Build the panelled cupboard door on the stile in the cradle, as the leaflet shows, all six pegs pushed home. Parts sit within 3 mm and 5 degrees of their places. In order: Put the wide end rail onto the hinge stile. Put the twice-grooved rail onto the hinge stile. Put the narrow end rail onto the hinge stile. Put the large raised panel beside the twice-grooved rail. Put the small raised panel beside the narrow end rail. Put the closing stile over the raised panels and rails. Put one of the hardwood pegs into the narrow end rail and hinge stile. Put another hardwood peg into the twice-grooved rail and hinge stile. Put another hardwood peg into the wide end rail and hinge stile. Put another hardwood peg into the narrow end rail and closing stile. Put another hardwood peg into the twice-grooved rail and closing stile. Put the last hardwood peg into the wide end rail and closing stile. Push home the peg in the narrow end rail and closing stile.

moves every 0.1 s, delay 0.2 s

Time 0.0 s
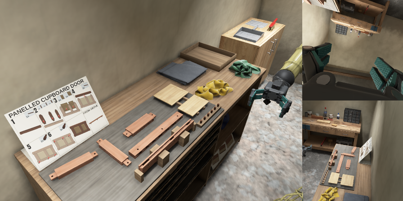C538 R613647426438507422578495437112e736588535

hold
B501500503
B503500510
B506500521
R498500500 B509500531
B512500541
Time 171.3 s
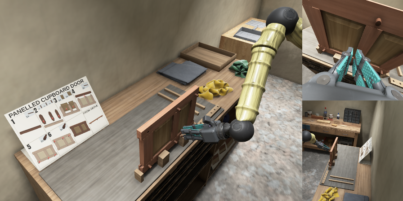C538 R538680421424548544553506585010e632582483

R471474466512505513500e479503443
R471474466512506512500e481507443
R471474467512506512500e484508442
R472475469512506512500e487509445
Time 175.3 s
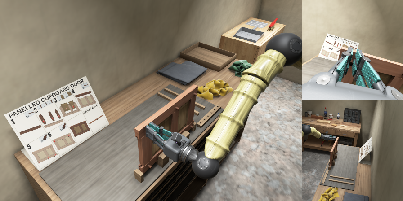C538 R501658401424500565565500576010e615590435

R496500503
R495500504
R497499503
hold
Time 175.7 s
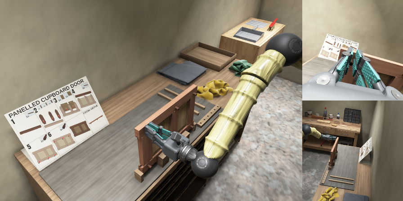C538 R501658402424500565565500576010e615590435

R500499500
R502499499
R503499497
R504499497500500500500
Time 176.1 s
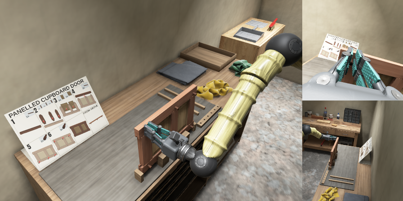C538 R500658403424500565565500576010e615590435

hold
hold
R500500500
hold
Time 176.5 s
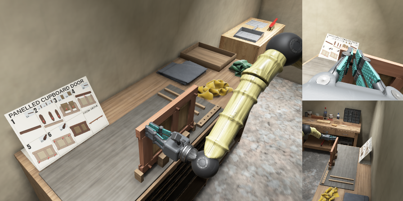C538 R501658402424500565565500576010e615590435

R501500499500500500517
hold
R500499500
hold
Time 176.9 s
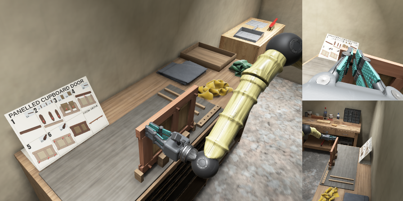C538 R501658402424500565565500576013e615590435

hold
hold
R513499490e501497500
R525498481499500499504
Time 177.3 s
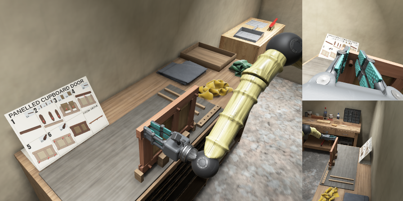C538 R501658402424500565565500576028e615589435

R529493485495500495500
R526488495492500491509
R523485504490500488500
R521484508489500487504e514480535
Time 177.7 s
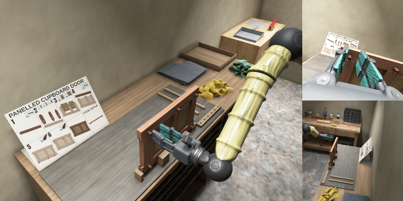C538 R511656396424507564565501576035e617585436

R521482509488501486500e515482538
R521482509488501486508e516484537
R521482509488500486500
R521483509488500487500
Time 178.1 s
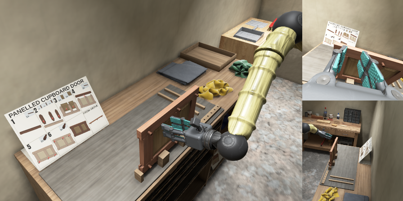C538 R520649399428532561565500576045e623576449

R518486507490500489500
R514490505492500491500
R508493503495501494500
R504496502497501496500
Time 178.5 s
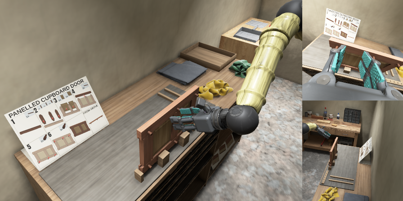C538 R528642402435552555564500577049e630570463

hold
hold
hold
hold
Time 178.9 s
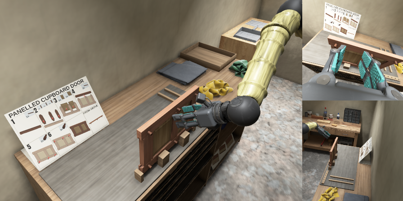C538 R530641403438558553565500576049e632569466

hold
R511506519505500505490e506498513
R522512537510500511480e513495522
R528515546511500513500e515493524
R528515545511500513488e513493519
R527515544512500513500e512495517
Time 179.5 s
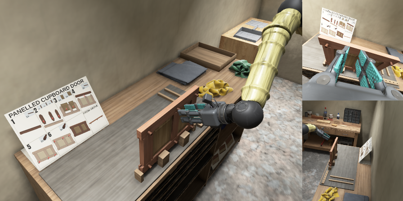C538 R536644413432546558565500576029e634568471

R526515543512500512490e510498515
R527514544511501512500e507500514
R527514545510501511491e507496508
R525515544509501510500e507487494
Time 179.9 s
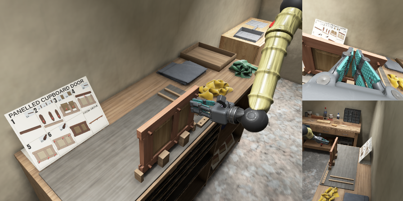C538 R547650432425522563564500577008e640566479

R523514542508501508500e506485489
R520511536506501506500e504492498
R515508529503501504500
R509506519501501502500
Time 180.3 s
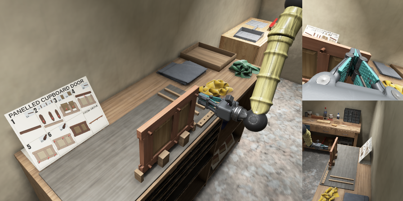C538 R557657451423504564564500577000e643562480

R504503509
R502500502501501500500
hold
R500500501
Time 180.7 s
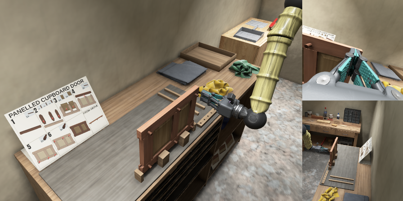C538 R561659458424500565565500576000e644562482

hold
R500500500
hold
hold
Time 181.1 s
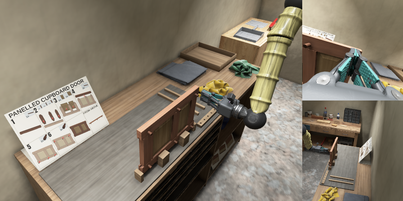C538 R561659459424500565565500576000e644562482

hold
R495500504
R490500507
R491500506
R496500503
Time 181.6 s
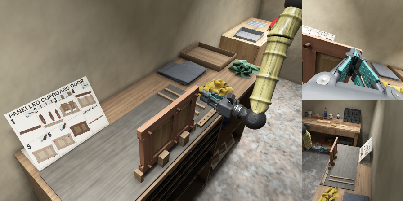C538 R560659459424500565565500576000e644563482

R498499502
R498499502
R497499502
R497500502
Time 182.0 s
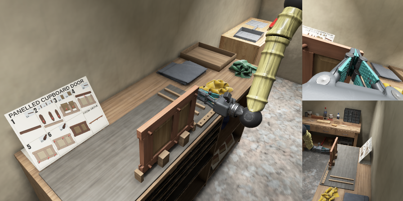C538 R557659461424500565565500576000e644563483

R498500502
R499500501
R499499501
hold
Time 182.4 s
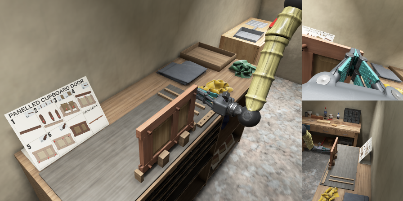C538 R556659462424500565565500576000e644563483

R500500500
hold
hold
R501500499
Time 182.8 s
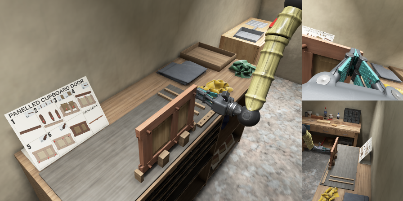C538 R556658462424500565565500576000e644563484

R502500498
R503499497
R504499496
R509499490499500500500
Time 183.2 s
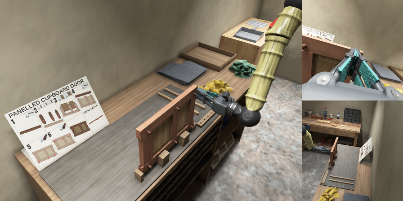C538 R556659462424500565565500576000e644563483

R514498483498500498514
R511493479495500495510
R504489478492500491520
R498485478490500489500
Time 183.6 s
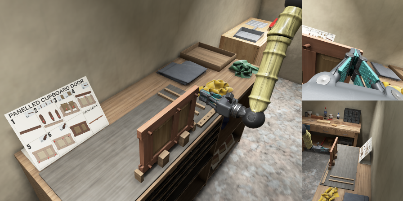C538 R559658459424501565565500576000e645562482

R495483477489500487531
R494483477488500486500e518488510
R494482477488499487538e516491510
R494483477488499487500e514492508
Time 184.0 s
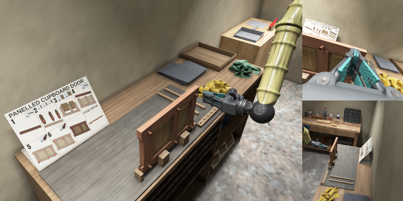C538 R561653450425519564565500576000e651555484

R494483478488500487507e511494506
R495485481490500489500
R496489485493499491500
R497494491495499495500
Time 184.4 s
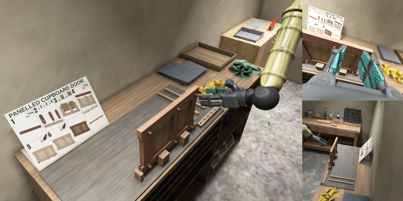C538 R558645439433547558565500576050e656552487

R499497496497500497500
hold
R500499499
hold
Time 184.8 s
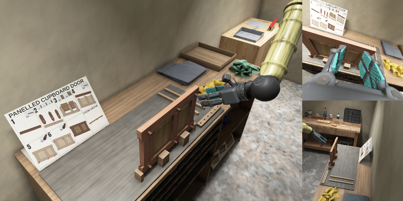C538 R557642434438557553565500576050e658551488

hold
hold
hold
hold
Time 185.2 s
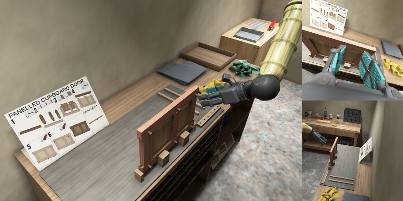C538 R557642434438557553565500576050e658551488

hold
hold
hold
hold
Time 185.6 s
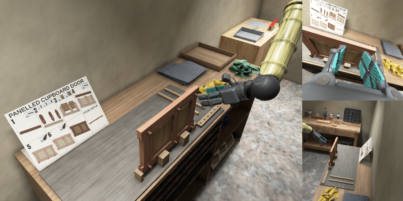C538 R557642434438557553565500576050e658551488

done
